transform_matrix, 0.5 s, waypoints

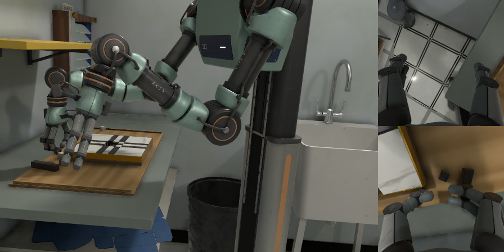R 572 -187 56, -1 0 -100, 55 83 -1, 25, tips 0 -21 129, 12 20 131, -12 20 130. L 546 244 175, 36 16 -92, 3 -99 -16, 126, tips 0 75 145, 12 -74 147, -12 -74 147. Base. Camera 562 973 410, -35 -91 -22, -94 34 6
right matrix: -0.833 0.554 -0.007 0.572 0.554 0.833 -0.003 -0.187 0.005 -0.006 -1.000 0.056; gripper: 0.025; thumb: 0.000 -0.021 0.129; index: 0.012 0.020 0.131; middle: -0.012 0.020 0.130
left matrix: 0.934 0.029 0.357 0.546 -0.030 -0.987 0.158 0.244 0.357 -0.158 -0.921 0.175; gripper: 0.126; thumb: 0.000 0.075 0.145; index: 0.012 -0.074 0.147; middle: -0.012 -0.074 0.147
base: 0.000 0.000 0.000

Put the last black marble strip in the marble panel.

right matrix: -0.800 0.600 0.003 0.613 0.600 0.800 -0.001 -0.144 -0.003 0.001 -1.000 0.039; thumb: 0.000 -0.022 0.130
